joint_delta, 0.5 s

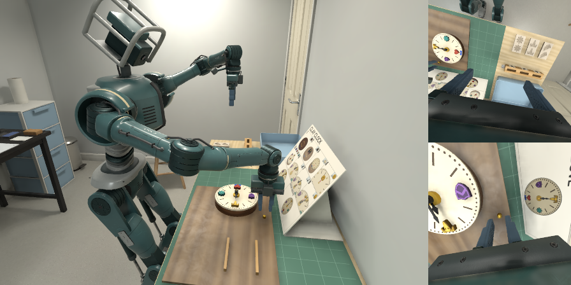R joints 78 24 -94 64 -96 77 -49, 570 -157 857, 0 1 -100, 100 0 0, 25. L joints 116 50 -91 104 -69 104 -124, 419 225 1158, 0 0 -100, 0 100 0, 110. Torso joints 419. Base. Camera 490 -903 1420, -13 91 -39, 99 14 -1

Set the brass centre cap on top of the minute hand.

R475489493475490474490500 L500500500500500500500500 B500500500
